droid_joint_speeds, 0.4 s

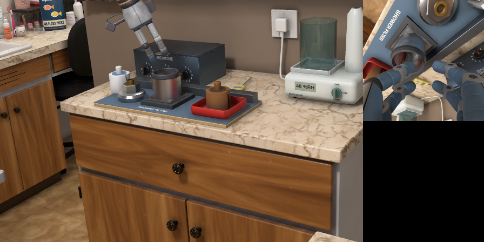R joints 20 22 101 -15 38 -54, 857 -246 145, 27 -27 -93, 71 70 0, 28, tips 19 -22 147, 18 22 146, -18 22 146, -18 -21 146. Torso joints 389. Camera -345 -1205 517, 75 56 -35, 57 -82 -8

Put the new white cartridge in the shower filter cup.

[-0.45, -0.07, 0.11, -0.21, 0.08, 0.65, 0.78, 0.000, 0.000, 0.000, 0.000, 0.000, 0.000, 0.000, 0.000, 0.000, 0.000, 0.000, 0.000, 0.000]
